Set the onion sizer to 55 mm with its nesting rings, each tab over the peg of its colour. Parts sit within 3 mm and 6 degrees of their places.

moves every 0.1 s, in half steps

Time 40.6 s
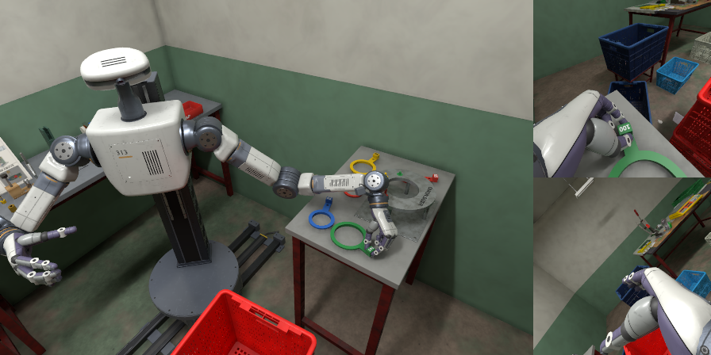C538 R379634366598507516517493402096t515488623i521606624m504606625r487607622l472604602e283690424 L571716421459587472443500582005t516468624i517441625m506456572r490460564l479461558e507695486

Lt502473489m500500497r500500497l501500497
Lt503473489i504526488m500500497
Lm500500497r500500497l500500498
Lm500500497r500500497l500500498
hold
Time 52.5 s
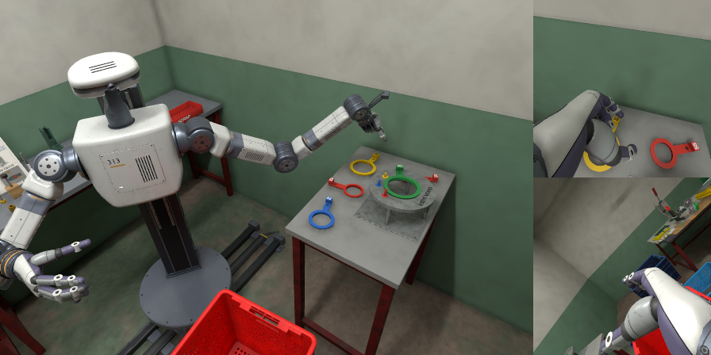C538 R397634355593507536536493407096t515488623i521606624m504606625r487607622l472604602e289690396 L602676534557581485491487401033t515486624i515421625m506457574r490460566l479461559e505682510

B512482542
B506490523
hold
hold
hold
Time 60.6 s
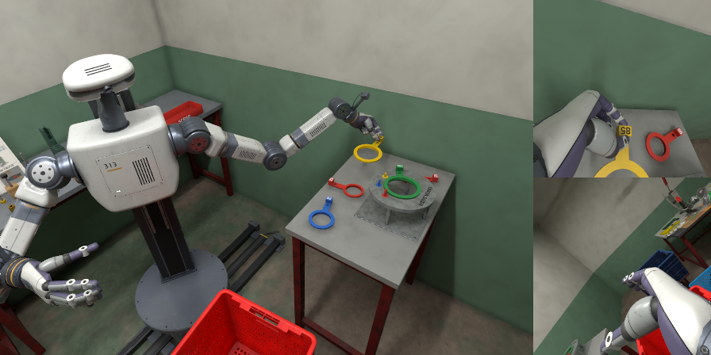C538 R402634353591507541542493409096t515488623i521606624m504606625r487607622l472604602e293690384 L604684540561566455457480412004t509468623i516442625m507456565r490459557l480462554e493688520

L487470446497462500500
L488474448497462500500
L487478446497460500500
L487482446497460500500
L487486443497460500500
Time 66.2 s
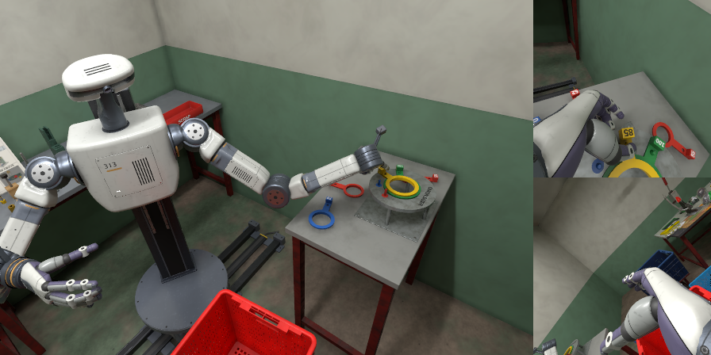C538 R402634353591507541542493409096t515488623i521606624m504606625r487607622l472604602e293690384 L592686493573563525551472419030t515484624i515422625m506456574r490460566l478461559e497688466

L478496502504540502500
L478498502504540502500
L478500502505542503500
L478500502504542502500
L477502503504542502500
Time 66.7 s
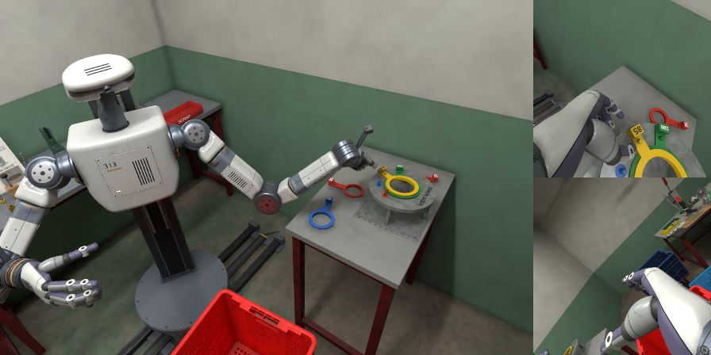C538 R402634353591507541542493409096t515488623i521606624m504606625r487607622l472604602e293690384 L586685493576565500520476405030t515484624i515422625m506456574r490460566l478461560e489699471

L477504503504540502500e470536532
L478504502504540502500
L478504502506542501500
L478506502506542501500
L477508503504542499500
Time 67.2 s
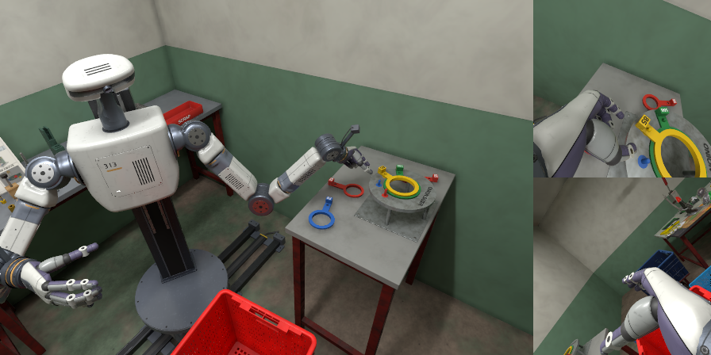C538 R402634353591507541542493409096t515488623i521606624m504606625r487607622l472604602e293690384 L581686492572566477486480403030t515484624i515422625m506456574r490460566l478461560e482707478

L478508502503540500500
L478508502504542499500e475520539
L478506502504542499500e477518542
L477510503504542499500e476516540
L477510501504540499500e478514536
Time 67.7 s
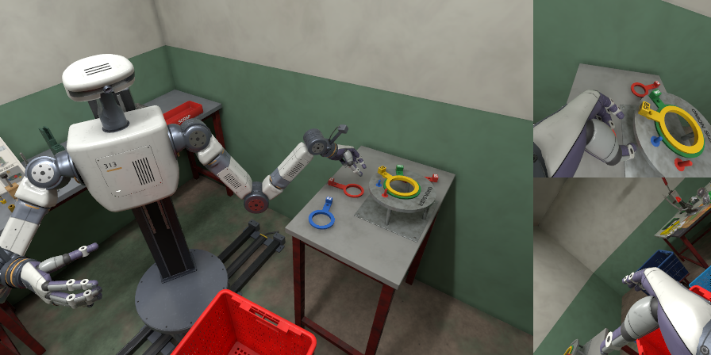C538 R402634353591507541542493409096t515488623i521606624m504606625r487607622l472604602e293690384 L575688492560567456454484413030t515484624i515422625m506456574r490460566l478461560e476712487

L479510499504540499500
L480510501503538497500
L481510502503536497500
L484508503502530499500
L490504500502518499500
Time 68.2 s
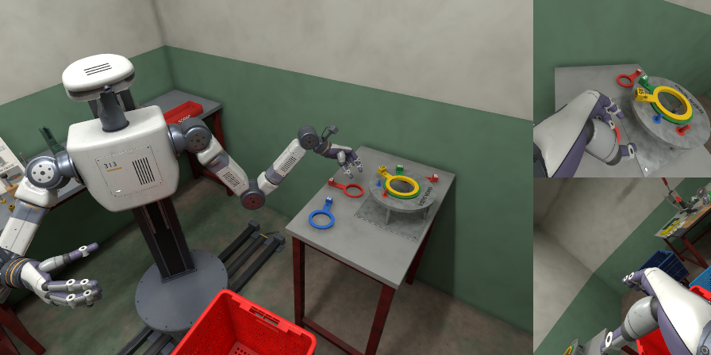C538 R402634353591507541542493409096t515488623i521606624m504606625r487607622l472604602e293690384 L570691492545567441429487431030t515484624i515422625m506456574r490460566l478461560e471714494

L497502500500508500500
hold
hold
hold
Lt500501500i500499500m500500501
Lt500507501i502492501m499499512
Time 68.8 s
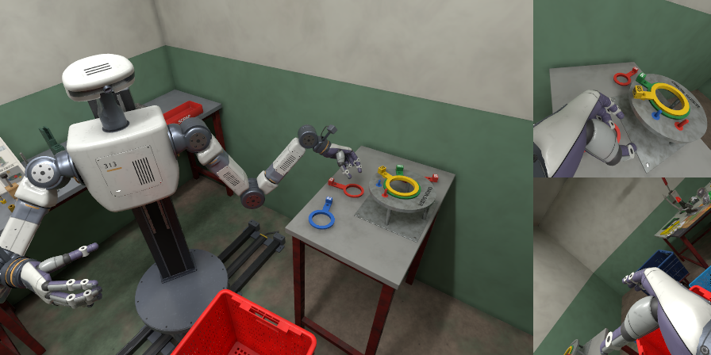C538 R402634353591507541542493409096t515488623i521606624m504606625r487607622l472604602e293690384 L569691491543567440426487433031t515485624i515422626m506456575r490460566l478461560e471714495

Lt500516501i504485501m498490532
Lt500523499i505477499m499462546
Lt500521498i506480498m501441537
Li505488498m502455518
Lm502472503
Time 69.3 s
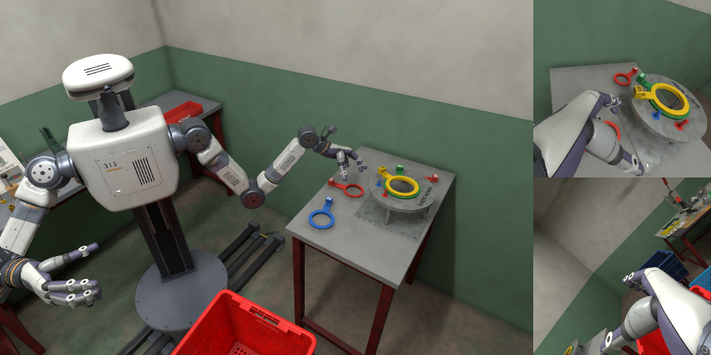C538 R402634353591507541542493409096t515488623i521606624m504606625r487607622l472604602e293690384 L569691491543567440426487433096t515512623i523395624m506402626r490460566l478461560e471714495

Lm500489500
hold
L498500501500506500500t500489501i500511501m500511499
L496502501502518499500i500512501m500512499
L491506502503530497500t500486501i500512500m500511500
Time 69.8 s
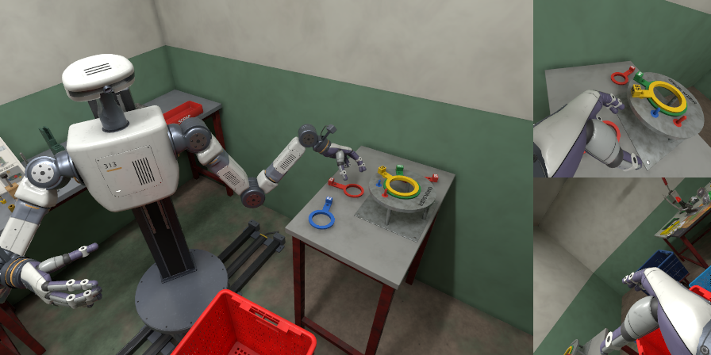C538 R402634353591507541542493409096t515488623i521606624m504606625r487607622l472604602e293690384 L568691491539568437422488439082t515502624i523406626m506405625r490460566l478461560e471714496

L487508503503538497500t500488500i500510499m500512500
L483510501503540497500t500487500i500511500m500512500
L482510500502542496500t500489500i500511500m500512500
L479512499502542496500i500504500m500502500
L479512499502542496500t500497500i500503500m500503500
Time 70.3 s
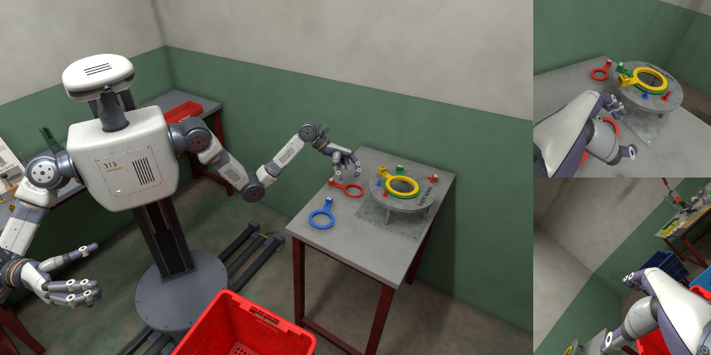C538 R402634353591507541542493409096t515488623i521606624m504606625r487607622l472604602e293690384 L563694491517568429405492469053t515486624i523419625m506418625r490460566l478461560e470713504

L479514499502542496500t500494500i500504500m500504500l501500499
L479514499502540496500t501483497i500510499m500510498r500499498l501499498
L476516499502540496500t500495500i500503500m500503500r500499500l501500500
L475516497501542494500t500505500i500497500m500498500r500500501l500500501
L476518496499542496500m500495501
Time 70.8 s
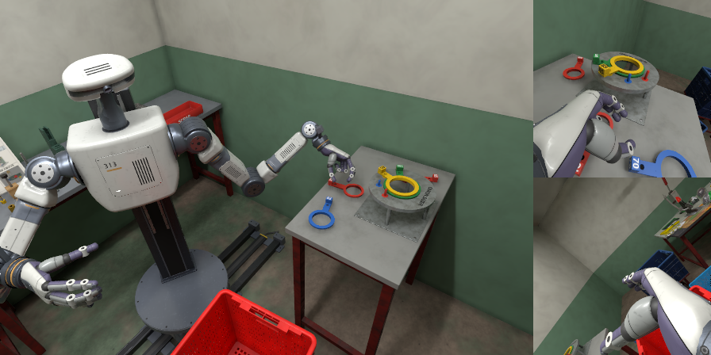C538 R402634353591507541542493409096t515488623i521606624m504606625r487607622l472604602e293690384 L557698491495569428400496503044t515481624i523423625m506423625r490460566l479461559e470712510

L476520496499542496500
L475522495500540497500t500503500
L475524495499540496500
L475528492499536496500
L477534491500530497500
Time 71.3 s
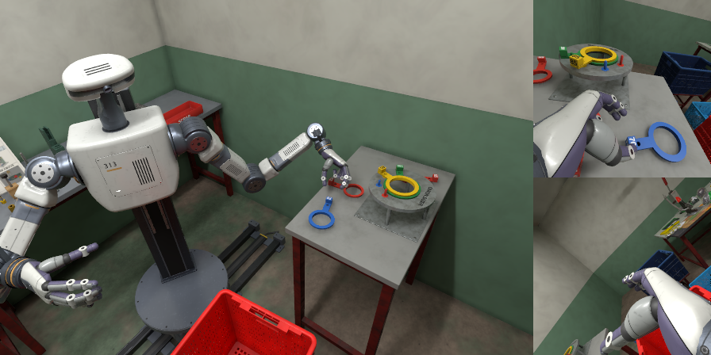C538 R402634353591507541542493409096t515488623i521606624m504606625r487607622l472604602e293690384 L550704489474569433407499536050t515486624i523421625m506421625r490460566l479461560e471710514

L482530491500522497500
L492518494
hold
L500500500
hold
L500502500t500494500i500505500m500505500
L496522493
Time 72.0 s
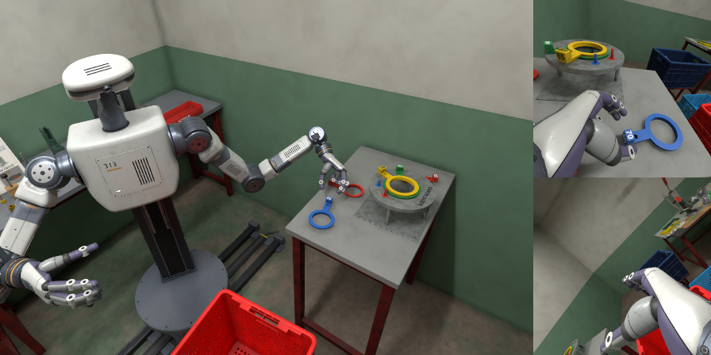C538 R402634353591507541542493409096t515488623i521606624m504606625r487607622l472604602e293690384 L548707488470570435409500542048t515485624i523422625m506422625r490460566l479461560e470710515

L493544485m500505500
L492552481t500496500i500504500m500505500
L495544484t500497500i500504500m500505500
L497526490t500497500i500504500m500505500
Lt500497500i500504500m500505500
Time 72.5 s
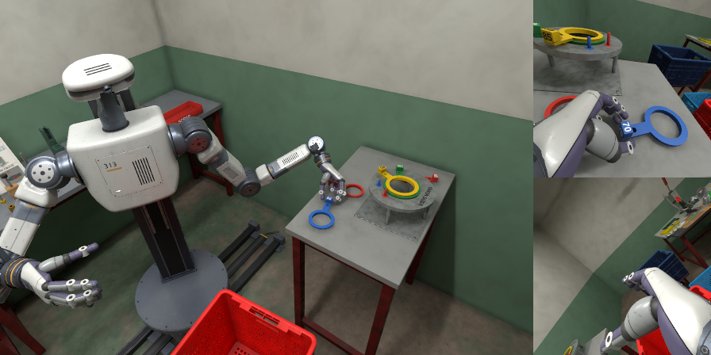C538 R402634353591507541542493409096t515488623i521606624m504606625r487607622l472604602e293690384 L547716485470569435409500542034t515478624i523429625m506430625r490460566l479461560e466713512

Lt500496500i500504500m500505500
Lt500496500i500504500m500505500
Lt500496500i500504500m500505500
Lt500496500i500504500m500505500
Lt500496500i500504500m500502500
